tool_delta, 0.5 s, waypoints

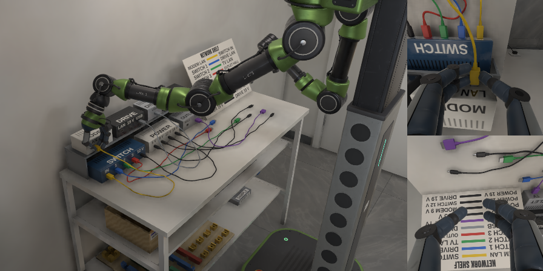R 253 793 1857, -36 90 26, -58 0 -82, 25, tips 0 -21 146, 12 20 146, -12 21 147. L -362 851 1323, 0 100 9, -65 7 -76, 10, tips 0 13 145, 12 -14 146, -12 -13 146. Base. Camera 1764, 2 51 86, 100 -3 0

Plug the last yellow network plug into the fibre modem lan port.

R500500500500500500501t500500500i500500500m500500500 L480501500500499500490t500482492i500516494m500516493 B500500500
